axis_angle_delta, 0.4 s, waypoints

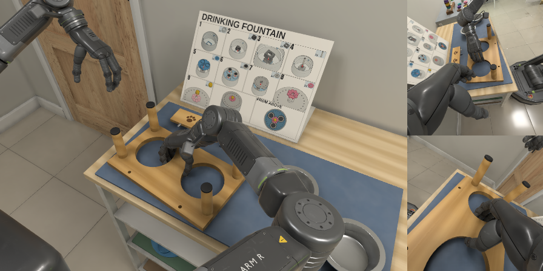R 470 11 25, -18 5 -98, 6 100 4, 49, tips 15 15 124, 20 81 125, 4 77 125, -13 80 121, -27 86 109. L 492 274 202, -35 0 -94, -24 97 9, 84, tips 14 2 125, 21 -96 126, 4 -97 125, -13 -97 122, -28 -97 106. Base. Camera 64 -334 681, 59 37 -71, 51 -86 -2

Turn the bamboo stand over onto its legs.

right position: 0.0 -0.1 0.6; rotation: 0.13 0.53 -0.84 0.4; gripper: 3.5; thumb: 0.3 3.4 -0.9; index: 0.0 -1.9 -0.3; middle: 0.0 -1.1 -0.3; ring: 0.1 -0.6 0.0; little: 0.0 -0.1 0.1
left position: 0.0 0.0 0.0; gripper: 8.4; thumb: 0.0 -0.1 0.0; index: 0.0 0.1 0.0; middle: 0.0 0.0 0.0; ring: 0.0 0.0 0.0; little: 0.0 0.0 0.0
base: 0.0 0.0 0.0
